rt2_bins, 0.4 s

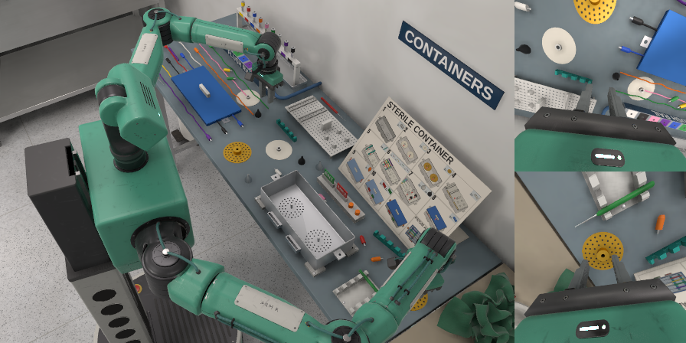R 686 -382 61, 1 -1 -100, 6 100 -1, 44. L 544 392 134, 0 -1 -100, -34 94 -1, 30. Base. Camera 83 -794 1274, 21 60 -77, 94 -34 0

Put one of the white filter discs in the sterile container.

0 128 128 128 128 128 128 153 123 195 99 128 128 142 184 128 128 128
